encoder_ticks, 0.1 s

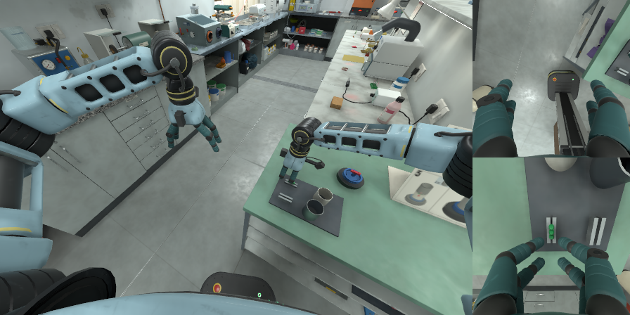R joints 99 32 -118 89 -81 67 76, 509 -152 57, 0 0 -100, -92 38 0, 20, tips 19 -18 131, 19 18 131, -19 18 131, -19 -18 131. L joints 100 46 -83 105 -79 102 -29, 451 170 257, 0 0 -100, 0 -100 0, 112, tips 19 66 131, 19 -66 131, -19 -66 131, -19 66 131. Torso joints 730. Base. Camera 132 10 577, 65 8 -76, 12 -99 0
3177,2414,701,3062,1122,2805,2911,20,19,-18,131,19,18,131,-19,18,131,-19,-18,131,3190,2570,1106,3240,1147,3210,1713,112,19,66,131,19,-66,131,-19,-66,131,-19,66,131,730,0,0,2048

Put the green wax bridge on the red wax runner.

3167,2413,697,3055,1119,2798,2907,19,19,-17,131,19,18,131,-19,18,132,-19,-18,132,3190,2570,1106,3239,1147,3210,1713,112,19,66,131,19,-66,131,-19,-66,131,-19,66,131,730,0,0,2048
